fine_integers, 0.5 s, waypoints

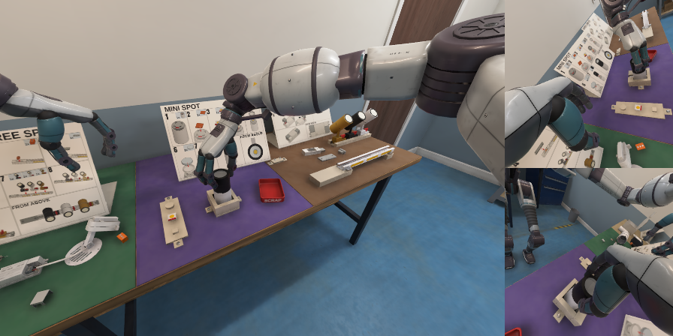R 727 -3 923, 0 0 -100, -57 82 0, 48, tips 23 23 153, 34 91 155, 9 92 155. L 725 310 1029, 0 1 -100, -82 57 1, 58, tips 21 -19 153, 33 -97 154, 9 -98 154. Base. Camera 262 -17 1260, 82 -15 -56, -18 -98 0
72727,-276,92270,-9335,29974,49,4812,2250,2320,15317,3382,9133,15451,885,9212,15470,72467,30981,102863,14572,-27809,-108,5769,2121,-1921,15282,3328,-9702,15434,885,-9758,15446,0,0,0

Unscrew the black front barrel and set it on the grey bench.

72775,26,92395,-23972,20443,83,3362,2220,4209,14926,3276,8153,15269,876,8122,15191,72461,31055,102836,14564,-27801,-81,5836,2070,-1858,15310,3375,-9777,15487,882,-9781,15451,3,10,5
